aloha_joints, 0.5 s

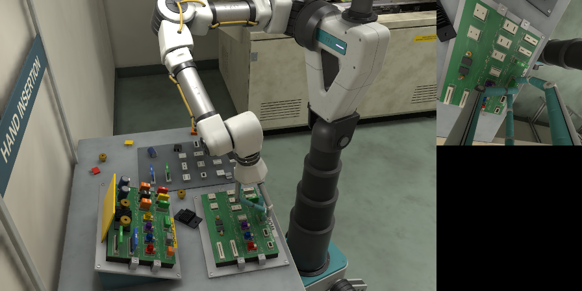R joints 101 6 -122 102 -74 55 106, 320 105 57, -16 4 -99, -92 35 17, 29, tips 0 18 188, 19 11 200, -19 13 201. Torso joints 435. Base. Camera 757 748 892, -35 -71 -61, -89 45 -1
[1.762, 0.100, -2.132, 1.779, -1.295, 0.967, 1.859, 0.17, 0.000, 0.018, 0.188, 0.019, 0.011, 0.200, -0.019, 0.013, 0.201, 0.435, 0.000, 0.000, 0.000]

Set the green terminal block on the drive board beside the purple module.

[1.761, 0.093, -2.133, 1.783, -1.298, 0.965, 1.870, 0.08, 0.000, 0.018, 0.188, 0.008, 0.009, 0.198, -0.008, 0.011, 0.198, 0.435, 0.000, 0.000, 0.000]
